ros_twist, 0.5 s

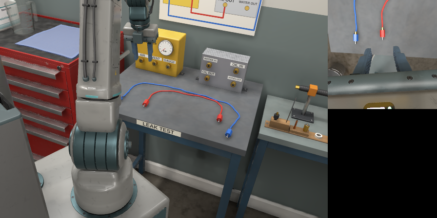R 451 297 215, 15 3 -99, 54 -84 6, 42. Base. Camera -205 -432 654, 61 56 -56, 71 -71 5

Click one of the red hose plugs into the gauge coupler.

twist: {linear: {x: 0.087, y: 0.024, z: -0.140}, angular: {x: -0.27, y: 0.57, z: -0.05}}
gripper: {position: 0.042}
cmd_vel: {linear: {x: 0.000, y: 0.000}, angular: {z: 0.000}}
